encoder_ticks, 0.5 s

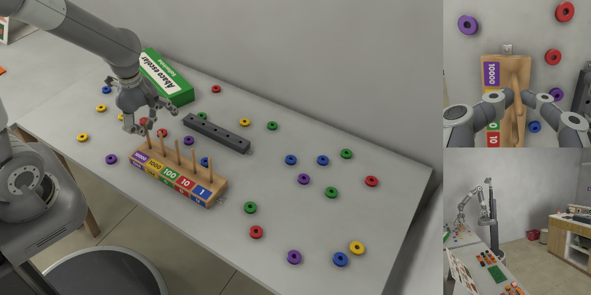R joints -14 1 -4 136 -11 44 -17, 417 64 127, 7 2 -100, 96 25 8, 4, tips 0 -15 175, 30 96 176, 0 13 177, -30 96 176. Torso joints 694. Base. Camera 94 -692 880, 43 53 -73, 77 -64 -2
1890,2061,2003,3600,1925,2552,1856,4,0,-15,175,30,96,176,0,13,177,-30,96,176,694,0,0,2048

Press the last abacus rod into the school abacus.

1891,2075,2003,3606,1934,2528,1861,0,0,-5,171,30,95,176,0,-4,170,-30,95,176,694,0,0,2048
